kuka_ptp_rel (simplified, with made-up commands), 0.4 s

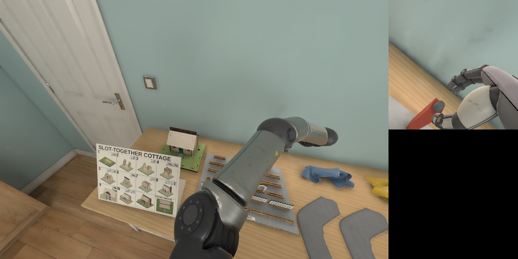R joints 52 123 -5 53 -98 65 107, -245 -647 214, 24 0 -97, 0 -100 0, 42, tips 12 12 104, 20 66 105, 5 67 105, -8 34 56. Torso joints 831. Base. Head -75 40. Camera 70 -85 713, 21 -74 -64, -96 -27 0

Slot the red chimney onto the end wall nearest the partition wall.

PTP_REL {A1 5.11, A2 -0.27, A3 -1.42, A4 -0.31, A5 0.27, A6 -3.14, A7 -2.12}
GRIP(40.7)
SET_thumb({thumb_x 1.1, thumb_y 2.7, thumb_z -0.2})
SET_index({index_x -0.4, index_y -2.4, index_z -0.5})
SET_middle({middle_x 0.0, middle_y -2.0, middle_z 0.0})
